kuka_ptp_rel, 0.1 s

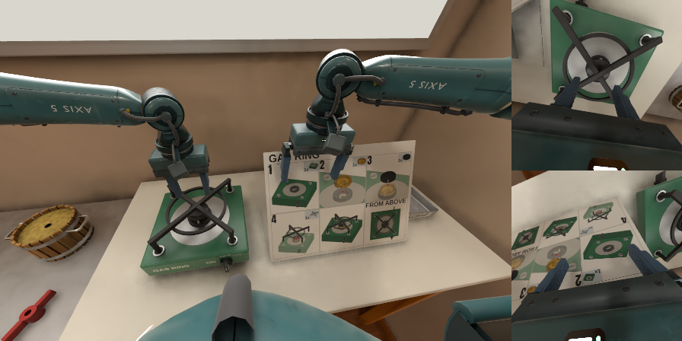R joints 115 44 -99 112 -71 91 -113, 401 -159 235, 1 0 -100, 0 100 0, 110. L joints 119 34 -115 108 -70 75 -111, 427 127 180, 1 -1 -100, -6 100 -1, 60. Torso joints 411. Base. Head -5 40. Camera 114 -7 499, 76 -7 -64, -9 -100 0

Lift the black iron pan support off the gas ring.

L: PTP_REL {A1 -0.53, A2 0.10, A3 -0.28, A4 0.29, A5 -0.68, A6 -0.52, A7 0.26}
